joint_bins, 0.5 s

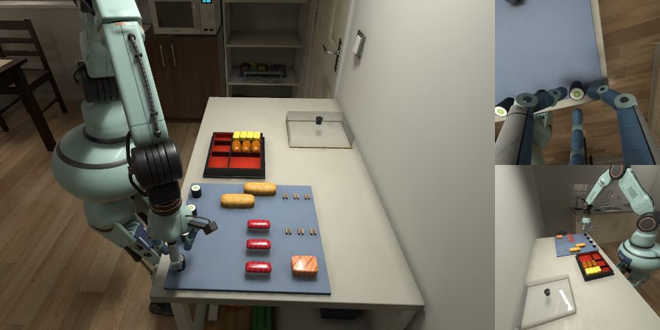R joints 57 34 103 9 40 71, 254 -423 66, -1 0 -100, -71 -70 0, 36, tips 0 -26 146, 23 13 147, -23 13 147. Torso joints 291. Base. Camera 424 -834 641, -2 79 -62, 100 3 0

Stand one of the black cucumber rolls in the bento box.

128 130 129 129 125 127 65 128 128 128 128 128 128 128 128 128 128 128 128 128
